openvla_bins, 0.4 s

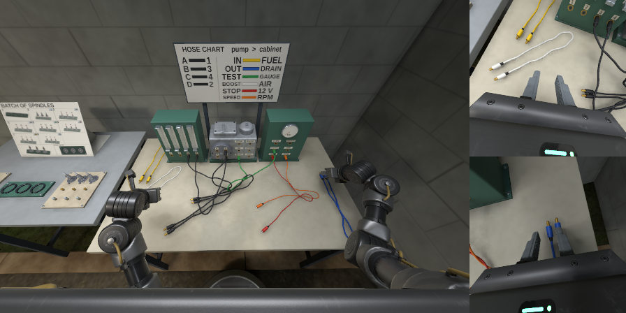R 476 86 805, -2 12 99, 100 -2 2, 32. L -342 146 646, -18 6 98, 98 -8 18, 31. Base. Head 0 48. Camera 718, 0 -67 -74

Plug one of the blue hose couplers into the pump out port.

128 140 148 128 130 131 43 128 128 128 128 128 128 73 128 128 128 128 128
